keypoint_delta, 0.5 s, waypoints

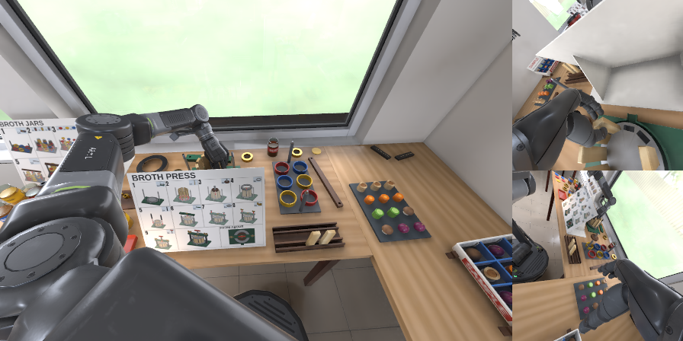R 562 300 144, 0 100 0, -80 0 60, 96, tips 15 -12 123, 21 106 124, 4 106 125, -13 107 122, -28 104 102. L -159 558 498, 0 100 -3, -68 2 73, 23, tips 15 -28 125, 24 -66 126, 6 -66 125, -10 -40 62, -22 -39 56. Base. Head 27 48. Camera 685, 0 75 67, 100 0 0

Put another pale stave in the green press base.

R499500500 L582439489499499504498499491t500501500i500500500m501499500r500500503l501500502 B500500500
